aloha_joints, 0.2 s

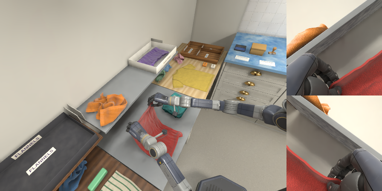R joints 27 56 -61 68 11 -22 36, 759 -112 231, 67 18 -72, 70 19 69, 1, tips 16 40 123, 21 56 125, 4 55 125, -12 49 120, -28 53 109. L joints 22 52 -52 68 12 -24 27, 759 98 229, 67 -18 -72, -70 19 -69, 0, tips 16 -40 123, 21 -55 125, 4 -54 124, -12 -50 121, -27 -52 110. Torso joints 595. Base. Camera 402 425 978, 43 -56 -71, -84 -54 -8
[0.383, 0.913, -0.905, 1.178, 0.215, -0.420, 0.471, 0.00, 0.016, -0.040, 0.123, 0.021, -0.055, 0.125, 0.004, -0.054, 0.124, -0.012, -0.050, 0.121, -0.027, -0.052, 0.110, 0.473, 0.984, -1.068, 1.185, 0.199, -0.393, 0.634, 0.01, 0.016, 0.040, 0.123, 0.021, 0.056, 0.125, 0.004, 0.055, 0.125, -0.012, 0.049, 0.120, -0.028, 0.053, 0.109, 0.595, 0.000, 0.000, 0.000]

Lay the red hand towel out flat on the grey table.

[0.344, 0.962, -0.905, 1.065, 0.250, -0.366, 0.464, 0.00, 0.016, -0.050, 0.119, 0.020, -0.047, 0.122, 0.004, -0.052, 0.123, -0.012, -0.050, 0.121, -0.027, -0.052, 0.110, 0.425, 1.027, -1.069, 1.071, 0.231, -0.339, 0.627, 0.00, 0.017, 0.050, 0.120, 0.020, 0.048, 0.122, 0.004, 0.053, 0.123, -0.012, 0.049, 0.120, -0.028, 0.053, 0.109, 0.595, 0.000, 0.000, 0.000]
